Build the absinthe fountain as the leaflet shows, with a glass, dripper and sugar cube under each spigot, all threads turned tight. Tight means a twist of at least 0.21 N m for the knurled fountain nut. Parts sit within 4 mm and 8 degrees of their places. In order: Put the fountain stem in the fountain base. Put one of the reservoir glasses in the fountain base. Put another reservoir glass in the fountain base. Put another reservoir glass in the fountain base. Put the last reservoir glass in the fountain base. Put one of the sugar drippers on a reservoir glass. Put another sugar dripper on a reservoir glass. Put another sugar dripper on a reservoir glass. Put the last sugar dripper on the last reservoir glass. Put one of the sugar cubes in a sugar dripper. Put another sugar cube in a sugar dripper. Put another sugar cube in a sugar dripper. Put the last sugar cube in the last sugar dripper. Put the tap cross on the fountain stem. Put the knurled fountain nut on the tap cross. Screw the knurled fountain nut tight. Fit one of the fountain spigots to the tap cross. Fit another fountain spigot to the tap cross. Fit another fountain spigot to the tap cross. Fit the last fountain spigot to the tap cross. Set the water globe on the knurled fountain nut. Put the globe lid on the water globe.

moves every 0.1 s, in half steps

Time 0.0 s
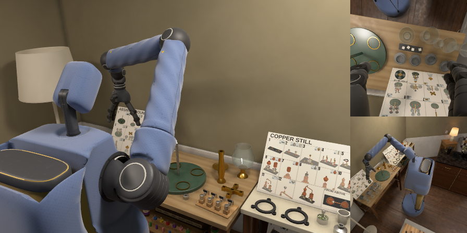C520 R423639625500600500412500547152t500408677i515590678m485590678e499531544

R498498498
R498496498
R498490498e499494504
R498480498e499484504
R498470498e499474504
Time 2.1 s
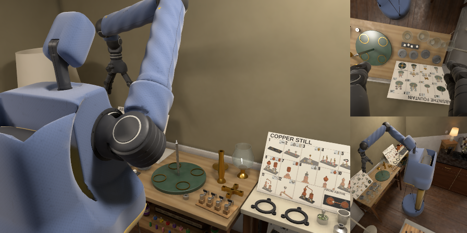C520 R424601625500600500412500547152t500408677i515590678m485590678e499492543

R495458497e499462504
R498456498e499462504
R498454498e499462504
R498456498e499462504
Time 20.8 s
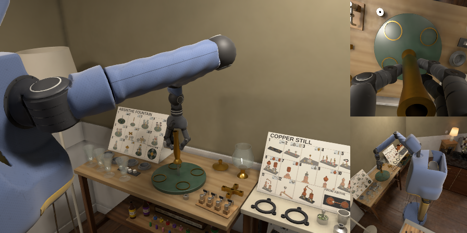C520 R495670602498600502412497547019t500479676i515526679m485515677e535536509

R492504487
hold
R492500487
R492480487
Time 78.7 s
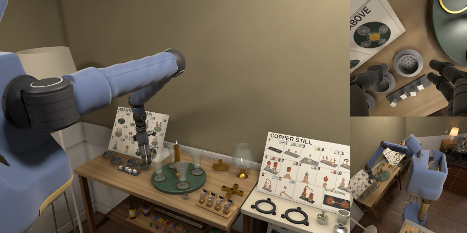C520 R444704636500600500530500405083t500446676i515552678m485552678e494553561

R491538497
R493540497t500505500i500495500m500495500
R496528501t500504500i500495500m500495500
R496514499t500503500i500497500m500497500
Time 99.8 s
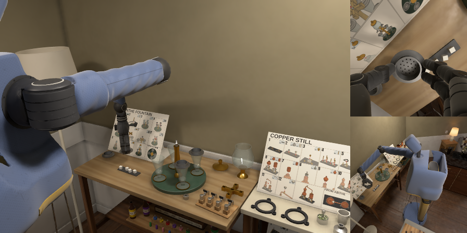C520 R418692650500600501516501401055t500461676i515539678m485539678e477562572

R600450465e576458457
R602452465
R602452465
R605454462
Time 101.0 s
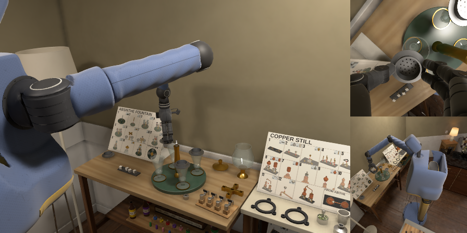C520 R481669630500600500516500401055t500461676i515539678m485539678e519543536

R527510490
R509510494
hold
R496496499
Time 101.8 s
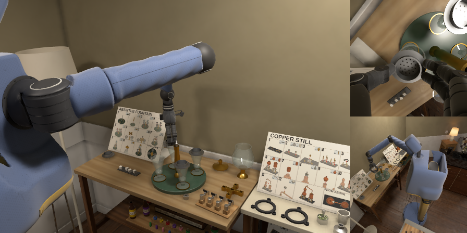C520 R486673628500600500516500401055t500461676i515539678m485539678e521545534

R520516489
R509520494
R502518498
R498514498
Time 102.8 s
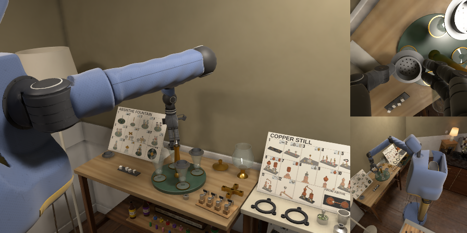C520 R488678627501600500516500401055t500461676i515539678m485539678e522548533

R498490498t500499500i500501500m500501500
R498484498t500498500i500502500m500502500
R496480499t500496500i500504500m500504500
R492466501t500494500i500505500m500505500e496482503
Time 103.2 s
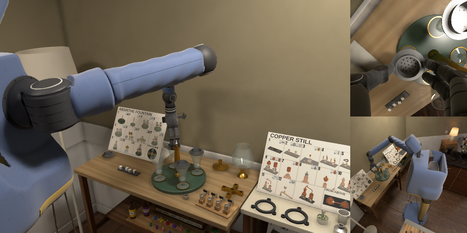C520 R488675627501600500516500401060t500459677i515541678m485541678e522546532

R483452505500498500500
R449458521500496500500
R415480536500496500500
R392500548500496500500t500499500
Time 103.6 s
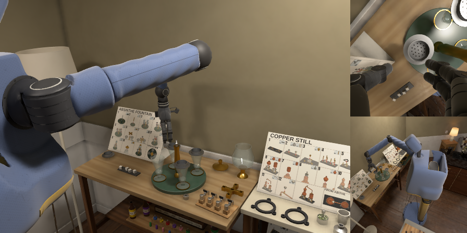C520 R478668632501600500518500402067t500455676i515544678m485544678e518543538

R389512551500496500500e431514576
R390518548500496500500
R390520548500496500500
R396524545500496500500
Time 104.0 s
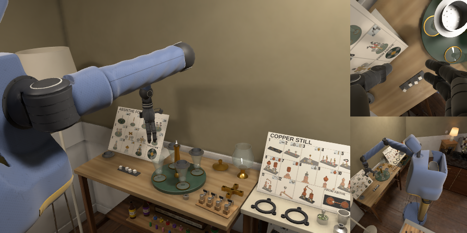C520 R456673643501600500521499402067t500454676i515544678m485544678e503546553

R392528546
R392528548502496500500
R392530548
R394530548502496500500e410532557
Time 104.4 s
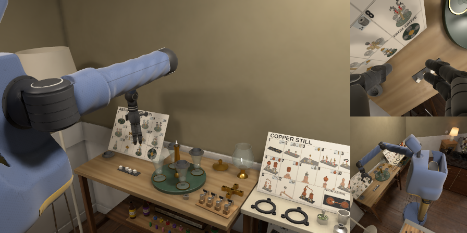C520 R430680655500600499524499403067t500454676i515544678m485544678e485552567

R392532546e402530557
R394532546502496500500
R394532546
R392536546502496500500
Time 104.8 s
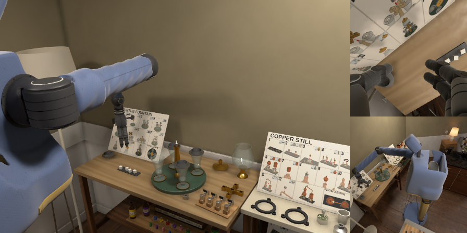C520 R407688665500600499526499404067t500454676i515544678m485544678e464559578

R394534548502496500500
R398538545502496500500
R404536542
R419534536502498500500
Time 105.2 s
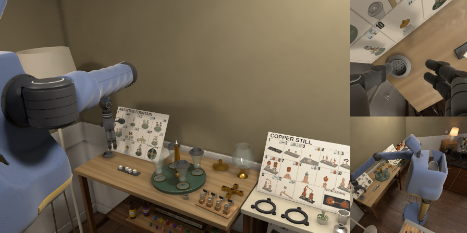C520 R387696675500600499529499404067t500454676i515544678m485544678e438568586

R436534529
R460536515502498500500
R481530505
R496518501
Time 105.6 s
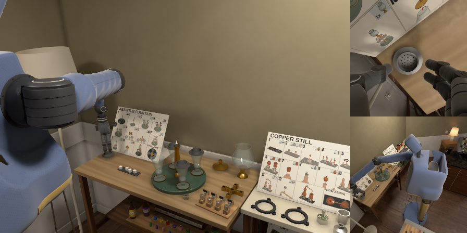C520 R379704679500600499530499405067t500454676i515544678m485544678e424575587

hold
hold
hold
hold
hold
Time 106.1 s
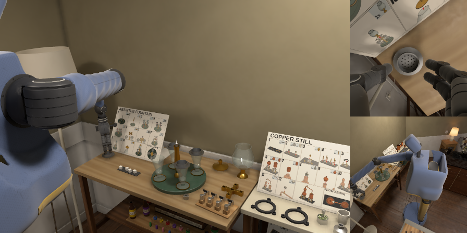C520 R379704679500600499530499405067t500454676i515544678m485544678e424575587

R499498496
R501498496
hold
hold
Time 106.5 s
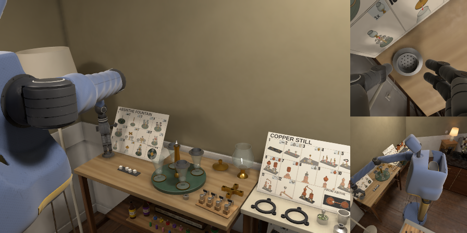C520 R380704679500600500530499405067t500454676i515544678m485544678e424575587

hold
R498518500502500500500
R498538502
R498542500
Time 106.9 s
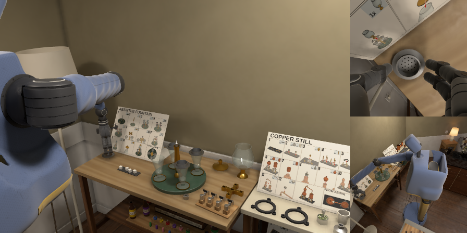C520 R380708679500600500530500405067t500454676i515544678m485544678e422578587

R498528498
R497512496
R499502496
hold
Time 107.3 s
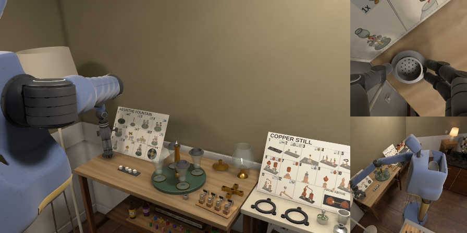C520 R380712679500600500530500405067t500454676i515544678m485544678e421581587

R499498496
hold
hold
hold
R497498496
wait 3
Rt500505500i500495500m500495500
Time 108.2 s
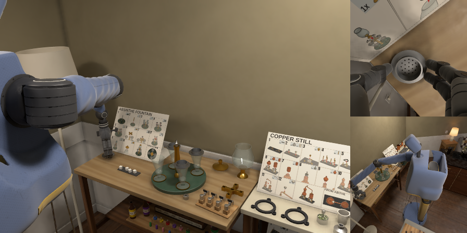C520 R380712679500600500530500405067t500454676i515544678m485544678e421581587

hold
Rt500505500i500495500m500495500
Rt500505500i500495500m500495500
Rt500505500i500495500m500495500
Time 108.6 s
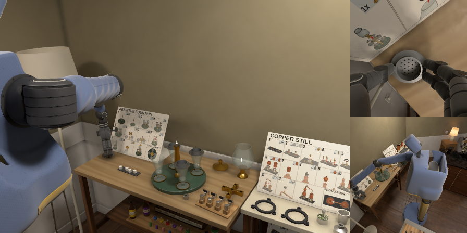C520 R380712679500600500530500405057t500460677i515539678m485540678e421581587

Rt500505500i500494500m500495500
Rt500500499i500499500m500495500
Rt500503499i500497499m500497499
Rt500507499i500494499m500495499
Rt500511498i500492498m500492498
hold
Ri500491498m500491498
R503486493t500510498
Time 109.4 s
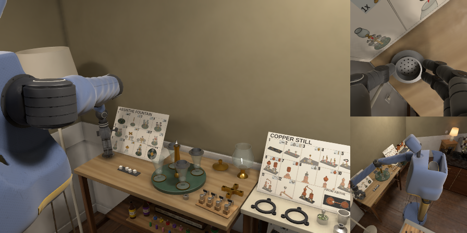C520 R380712679500600500530500405054t500461676i515538678m485539678e420581587

R510464486
R528448471
R552446449
R572450429
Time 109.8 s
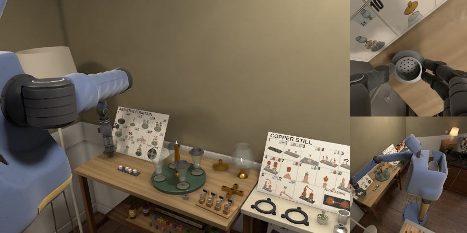C520 R385704673501600501530501405054t500461676i515538678m485538678e437573586

R582450420e633454472
R583452415e626454465
R583454415
R583452415
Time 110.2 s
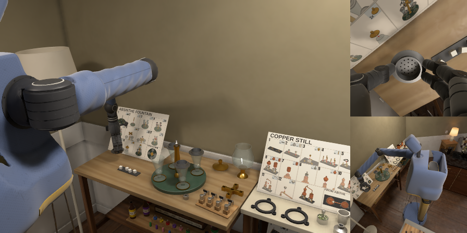C520 R403694656501600502530502405054t500461676i515538678m485538678e466562577

R585456413
R585458415
R587456415
R585456415e595468434
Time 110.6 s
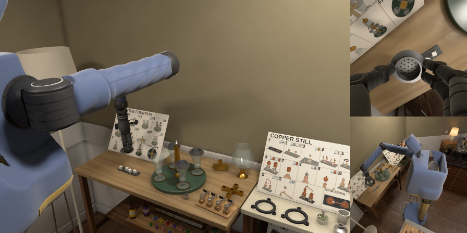C520 R420686640500600502530502405054t500461676i515538678m485538678e490555564

R585458413e594464428
R585458413e587466425
R587460413e586474419
R585462413e581476416
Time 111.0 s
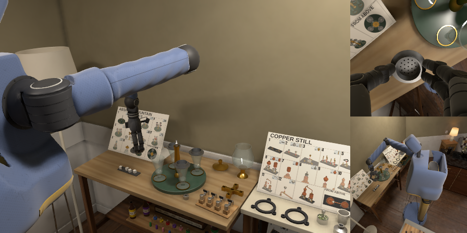C520 R440677620500600502530501405054t500461676i515538678m485538678e510547547

R583464415e577476412
R578468420e569480414
R568476432e556488424
R552486447e541494441
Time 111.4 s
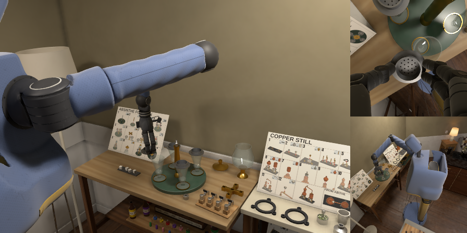C520 R456671604500600501530501405054t500461676i515538678m485538678e525542528

R535504464
R519512479
R507508491498500500500
hold
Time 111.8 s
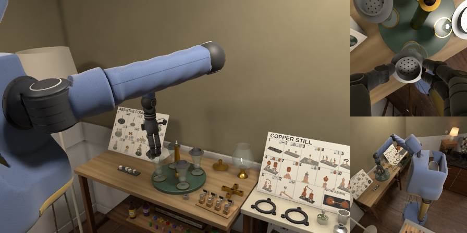C520 R463672598500600500530500405054t500461676i515538678m485538678e528543523

hold
hold
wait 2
R496496501
hold
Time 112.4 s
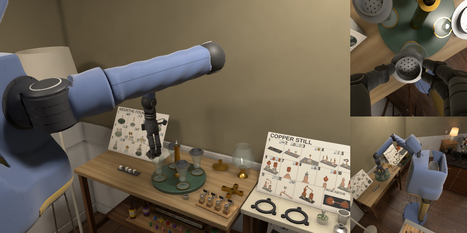C520 R463672597500600500530500405054t500461676i515538678m485538678e528543523

hold
R498496498
hold
R503498495
R519504491
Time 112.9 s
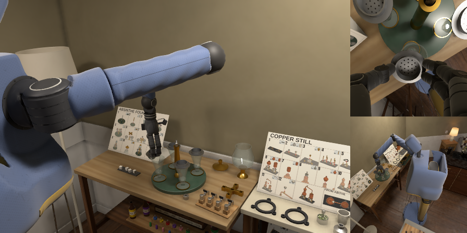C520 R463672598500600500530500405054t500461676i515538678m485538678e529543522

R529512489
R521518492498500500500
R507520495
R498518498
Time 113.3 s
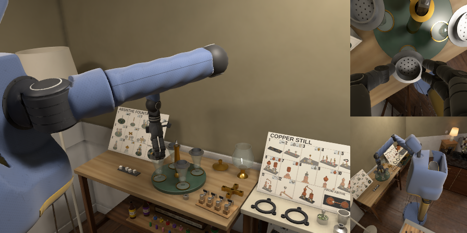C520 R468676596500600499530499405054t500461676i515538678m485538678e530546520

R496512501
hold
hold
R498494498t500509499i500493499m500493499
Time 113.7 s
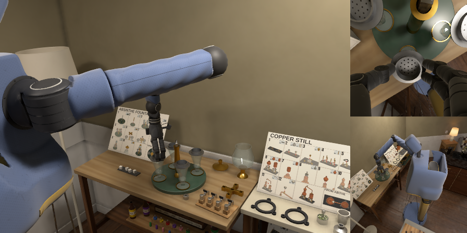C520 R468678596500600499530499405054t500461676i515538678m485538678e530547520

R498490498t500504499i500497499m500497499
R498486498t500499500i500501500m500501500
R496482499t500498500i500502500m500502500
R496474499t500496500i500503500m500503500
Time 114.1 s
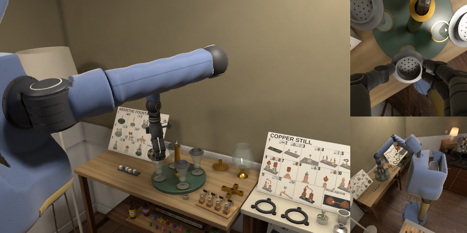C520 R468676596500600499530499405056t500461676i515539678m485539678e531546520

R496468499502500500500t500494500i500506500m500506500e501480494
R498476498t500494500m500505500e503486493
Rm500503500
hold
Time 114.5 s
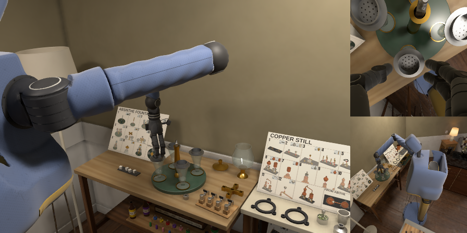C520 R468672596500600500530500405067t500455676i515544678m485544678e531543519

hold
hold
Rt500493503i500507502m500507502
Rt500479505i500517503m500521504
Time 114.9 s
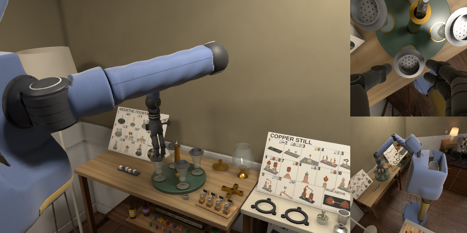C520 R468672596500600500530500405070t500453677i515546679m485545679e531543519

Rt500466503i500534502m500537502
Rt500463498i500535499m500537498
Rt500476497m500523497
Rt500487497i500516497m500513497
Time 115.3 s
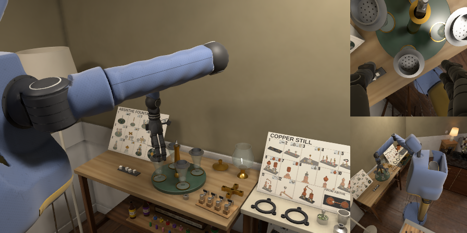C520 R468672596500600500530500405147t500414679i515582680m485584680e531543519

Rt500492498i500508498
Rt500495498m500504499
R496496499t500503499i500497499m500497499
R494492499t500513500i500489500m500489500
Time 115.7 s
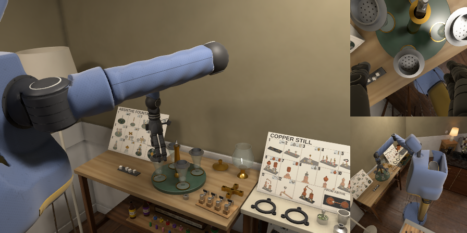C520 R468672596500600500530500405152t500408677i515589678m485589678e531543519

R492486499500502500500i500489500m500489500
R488484500500504500500t500511500i500489500m500489500
R482486501500504498500t500508499i500490499m500490499
R476488500500504498500i500490499m500490499
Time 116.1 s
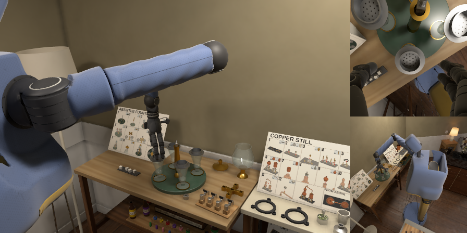C520 R466670596500600500528500404129t500423677i515574679m485574679e530542520

R472490501500504500500t500505500i500489500m500489500
R470492501500504500500t500506500i500488500m500488500
R468494501500506500500t500508500i500487500m500487500
R464494502500506500500t500508500i500488500m500488500
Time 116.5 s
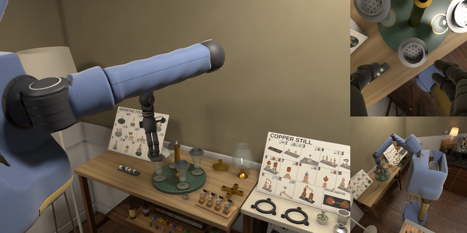C520 R461668597500600500525500403111t500429677i515563678m485563678e528542523

R460496503500506500500t500508500i500488500m500488500
R458498503500506500500t500508500i500488497m500488497
R458502505500506500500t500509500i500488493m500488493
R461504506500504500500t500510500i500488488m500488488e480506528
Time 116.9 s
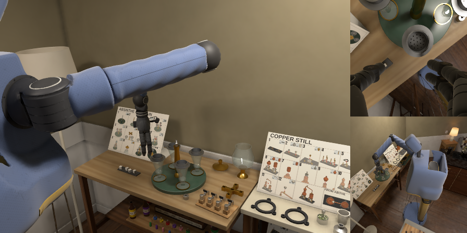C520 R452668598500600500520500402083t500440677i515545675m485545675e525543529

R461508508500506500500t500510500i500487485m500487485e480506528
R465510512500506500500t500510499i500489489m500489489
R466514516500506500500t500511491i500490493m500490493
R468516517500506500500t500512487i500491498m500491498
